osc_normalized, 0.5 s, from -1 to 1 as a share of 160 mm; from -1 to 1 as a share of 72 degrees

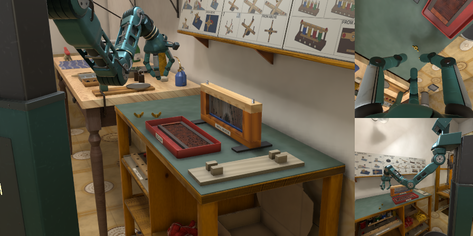R 628 75 182, 16 2 -99, -81 57 -12, 33, tips 0 -26 151, 21 12 150, -21 12 150. Base. Camera -702 -752 481, 83 47 -29, 48 -87 -3

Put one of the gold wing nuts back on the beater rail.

[-0.046, 0.493, -0.536, -0.036, 0.106, 0.203, 0.41, 0.000, 0.000, 0.000, 0.000, 0.000, 0.000, 0.000, 0.000, 0.000, 0.000, 0.000, 0.000]
